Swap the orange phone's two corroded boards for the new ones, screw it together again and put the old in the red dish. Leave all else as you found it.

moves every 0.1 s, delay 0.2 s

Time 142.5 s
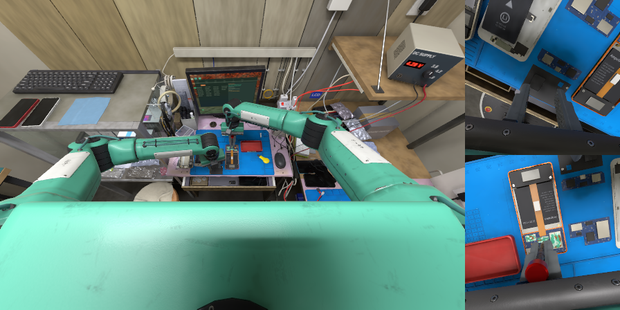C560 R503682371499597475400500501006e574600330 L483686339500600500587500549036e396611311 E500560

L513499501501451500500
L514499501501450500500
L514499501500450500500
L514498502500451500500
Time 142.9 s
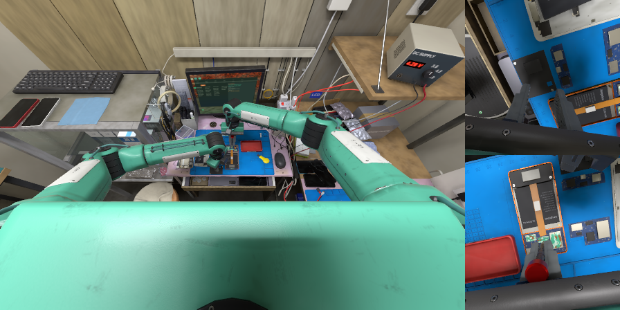C560 R503682371499597475400500501006e574600330 L488686340500600500532500595036e402619307 E500560

L513498502501451501500e518516492
L514499501501451501500
L514499501501451500500
L513499501500451500500
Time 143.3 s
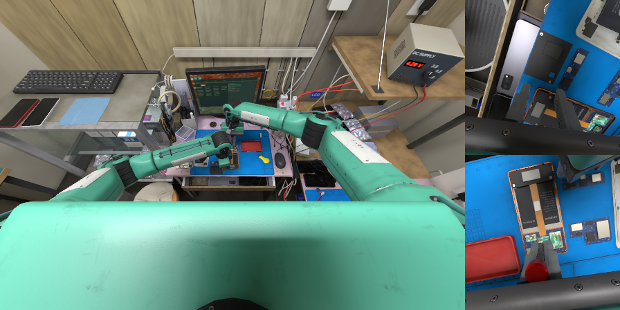C560 R503682371499597475400500501006e573600330 L494685341500600500461500592036e410627303 E500560

L513498501500451500500
L513499501501454500500
L512499500501459501500
L509499500501467501500
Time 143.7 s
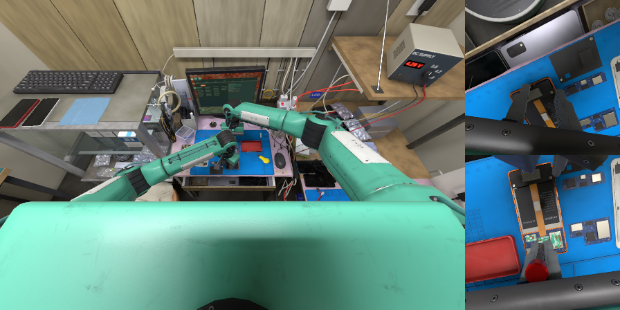C560 R503682371499597475400500501006e573600330 L500685342500600499410500544036e419635297 E500560

L506499500501477500500
L503499500500488500500
hold
hold
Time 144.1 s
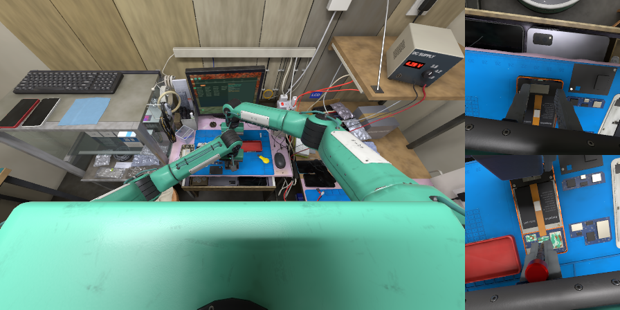C560 R503682371499597475400500501006e573600330 L503685343500600500400500502036e424639294 E500560

hold
R500500499 L501504499501500500500e499498502
R499502498 L501510500501499500500
R500503498 L501511500
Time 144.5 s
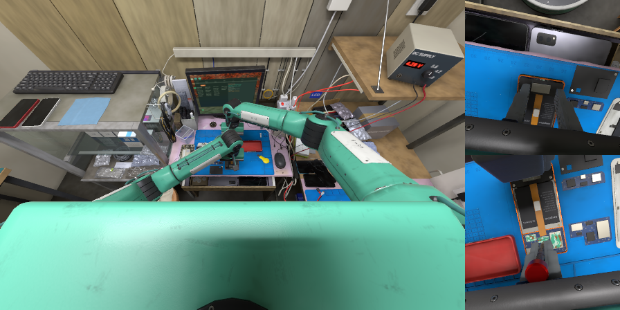C560 R503682371499597475400500501006e573600330 L503686343500600500400500500036e424639294 E500560

R500503499 L501509500
R501501499 L500506499
L500504499
hold
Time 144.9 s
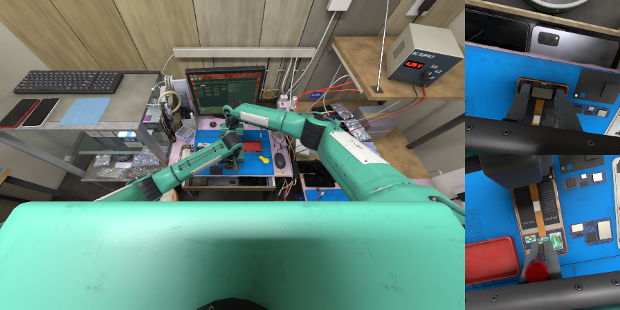C560 R503683371499597474400500501006e573601330 L504690343500600500400500500036e425639293 E500560

L500500500
R500500499500501500500 L500500500500500500487
hold
hold
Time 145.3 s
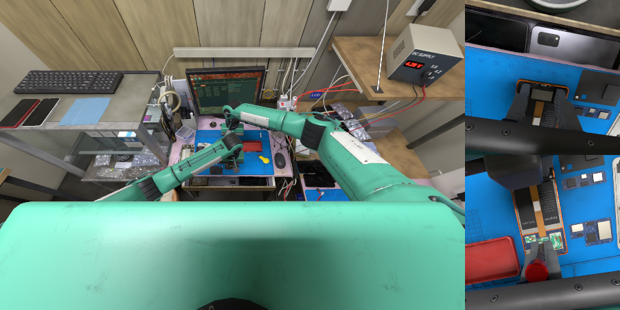C560 R503683371499597475400500502006e573601330 L504690343500600500400500500029e425640293 E500560

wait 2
R501502499 L500500499500500500490
R501504498
R502506498
R502507498 L500498499
L500497499
L500496500
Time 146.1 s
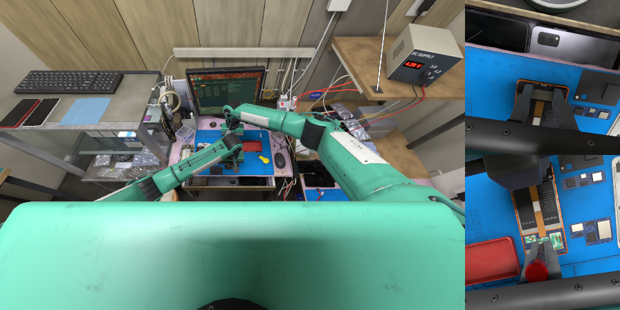C560 R503683372499597474400499502006e573601330 L504690344500600500400500500029e425640294 E500560

hold
L500496500
hold
hold
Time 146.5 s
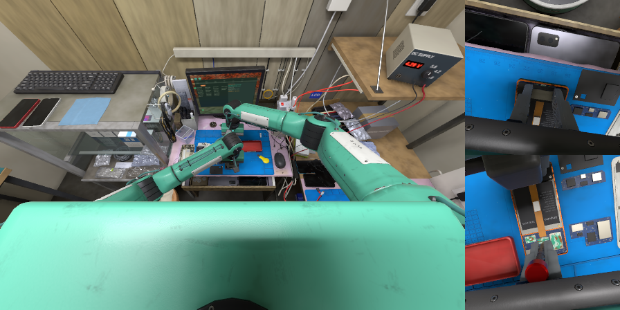C560 R503683372499597474400499502006e573601330 L504690344500600500400500500029e425639294 E500560

hold
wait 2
R501503498 L503492499
R500500499 L509487497
L523490494
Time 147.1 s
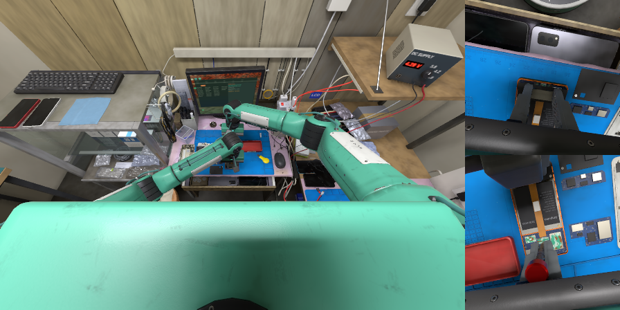C560 R503683372499597474400499502006e573601330 L504688344500600500400500500029e425639294 E500560

L536498491
L543501489500501500500
L544502489
L539503490
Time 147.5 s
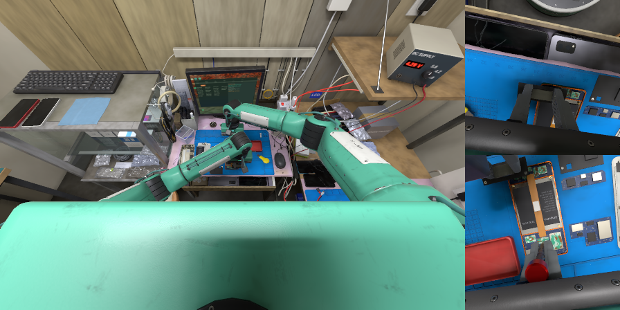C560 R503683371499597474400500502006e573601330 L517686340500600500400500500029e436640295 E500560

L531505492
L518509495e515499502
L508512497
L501510499
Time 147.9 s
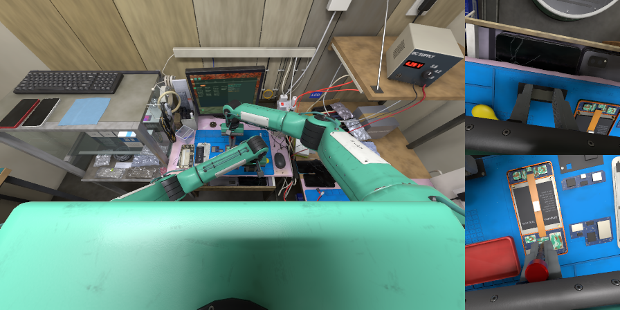C560 R503683371499597475400499502006e573601330 L530689337500600500400500501029e447640295 E500560

L500505499500500500510
L500501500501500500509
hold
L499500499
